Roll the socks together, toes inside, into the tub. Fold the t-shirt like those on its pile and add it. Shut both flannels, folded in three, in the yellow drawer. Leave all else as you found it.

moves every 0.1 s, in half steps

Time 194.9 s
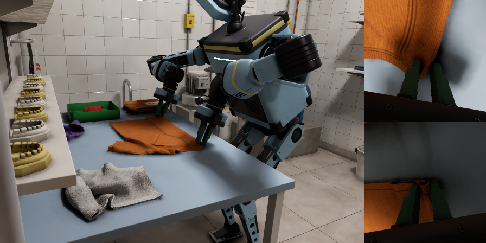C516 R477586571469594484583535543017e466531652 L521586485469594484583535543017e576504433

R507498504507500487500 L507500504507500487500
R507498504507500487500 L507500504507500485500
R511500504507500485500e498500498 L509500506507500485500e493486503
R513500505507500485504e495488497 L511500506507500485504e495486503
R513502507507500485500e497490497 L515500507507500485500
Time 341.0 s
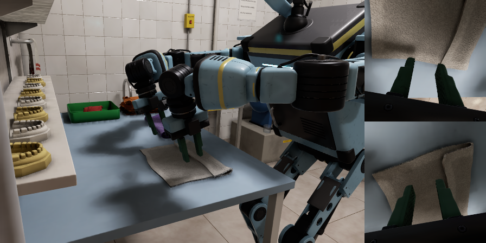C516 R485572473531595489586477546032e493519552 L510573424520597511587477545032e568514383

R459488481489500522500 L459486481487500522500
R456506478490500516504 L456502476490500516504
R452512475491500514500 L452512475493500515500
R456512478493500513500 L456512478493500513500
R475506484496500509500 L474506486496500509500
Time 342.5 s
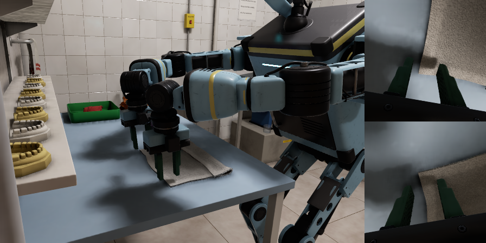C516 R471584465510599497588493546036e494521540 L495585416506600503588493547036e564518389

R500518500 L500520500
R500522500 L498520498
R500520500 L500518500
R500512500 L500512500
hold
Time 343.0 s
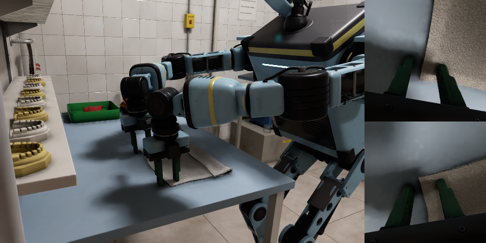C516 R471588465510600497588493546036e494522539 L495588416506600503588493547036e564521390

L500502500
hold
R500502500500500500495 L500502500500500500495
R502502500 L502502500
R503502503500500500495 L503502503500500500493
R503502503 L503502503
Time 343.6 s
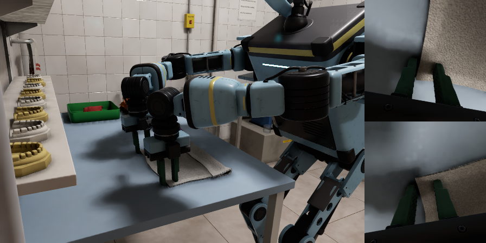C516 R472588466509600497588493546026e494522539 L495588416506600503588493547026e564521390

R503502503500500500493 L503502503500500500494
R505502503 L505502503
R505502503500500500495 L506502501500500500494
L506502501
R503502503500500500495 L506502501500500500495
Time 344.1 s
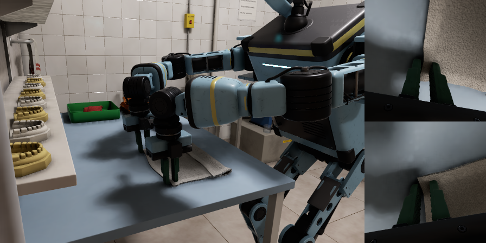C516 R473588466509600497588493546011e494522540 L497588417506600503588493547010e564521388

R505502503 L505502503
R505504503500500500496 L505504503498500500497
R505504503
R505504503 L504504499
R505506503 L506504501
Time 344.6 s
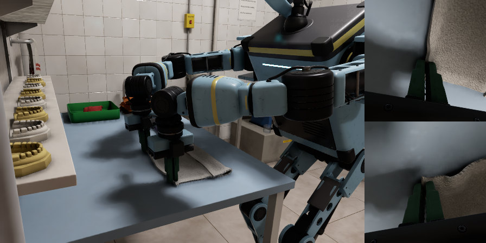C516 R474587467509600497589493546005e494522542 L498588418506600503588493547004e565520388

R505506503 L506506501
hold
R502506500500500500495
L502504498
hold
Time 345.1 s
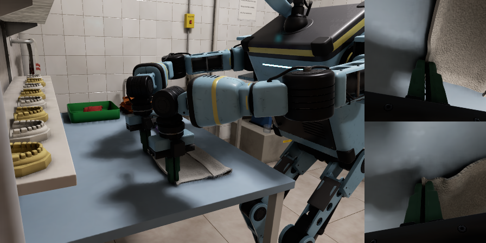C516 R475588467509600497589494546003e494522542 L498588418506600503588494547004e565520387

hold
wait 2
R502490502504498509500 L504490499497500505500
R503478503506498518500 L508476502494500511500
R509470506504500517500 L511470504493500513500
R514472509499500514500 L515472507494500511500
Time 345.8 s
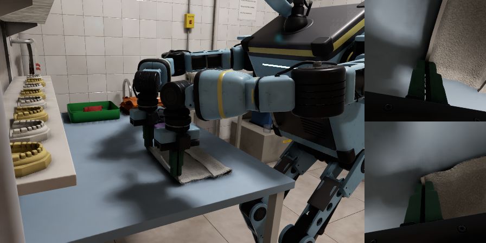C516 R476583468499600499589502547003e493520543 L500583419498600499588502547004e568518383

R514474509495500513500 L517474508494500511500
R516476510494500511500 L519474508494500511500
R522474511494500511500e500480531 L524474511494500511500
R528476514493500513500 L530476515493500513500
R530478515493500513500 L531478517493500513500
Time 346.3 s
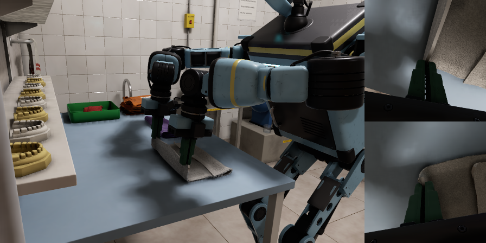C516 R483576471487599493588515546003e493515552 L506576422487599493587515546004e572513378

R530478515493500513500 L533478517494500511500
R531480517495500513500 L535482518494500511500
R535486518495500513500 L537486518493500513500e513482486
R537490518493500513500 L539490519493500513500
R537490518493500513500 L541490519493500513500
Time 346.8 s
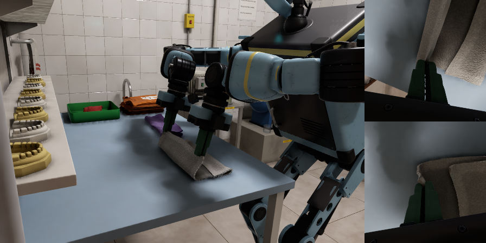C516 R492572476475596487585528545003e494514559 L516572427475596487585528545004e576508373

R535494518493500513500 L539494521493500513500
R535502518493500513500 L539502521494500511500
R535504518495500513500e501498513 L539504519494500511500
R533504519495500513500 L537504518494500511500
R529508516493500513500 L531508517493500513500
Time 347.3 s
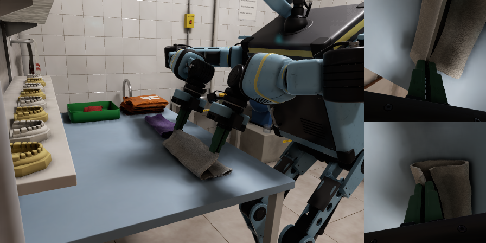C516 R501572480464591481581541543003e495514564 L527572432464591481581541543004e577508373

R526516514493500513500 L528514514491500512500
R524518511495500515500 L528518514491500512500
R524518511495500513500 L526518514494500511500
R519520508496500509500 L520522510496500507500
R511526506497500505500 L513524505497500505500e494514507
